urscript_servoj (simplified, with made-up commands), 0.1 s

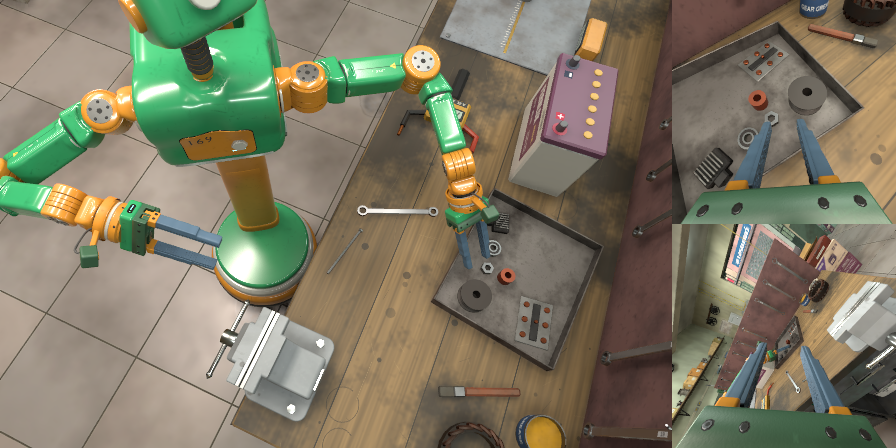R joints 59 67 -40 133 -79 36 63, 366 -22 267, 41 89 -21, 27 -34 -90, 49. L joints 92 99 -104 95 -108 40 24, 392 491 45, 60 23 -77, 34 -94 -1, 37. Torso joints 771. Camera 636 104 964, -37 10 -92, 19 98 4
right: servoj([1.0313, 1.1680, -0.6946, 2.3184, -1.3806, 0.6243, 1.0924])
right: rq_move(99)
left: servoj([1.6113, 1.7271, -1.8190, 1.6499, -1.8770, 0.7045, 0.4238])
left: rq_move(138)
set_torso([0.771])

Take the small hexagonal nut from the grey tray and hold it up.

right: servoj([1.0322, 1.1667, -0.6953, 2.3175, -1.3814, 0.6251, 1.0930])
left: servoj([1.6028, 1.6789, -1.8307, 1.5030, -1.7105, 0.6559, 0.2180])
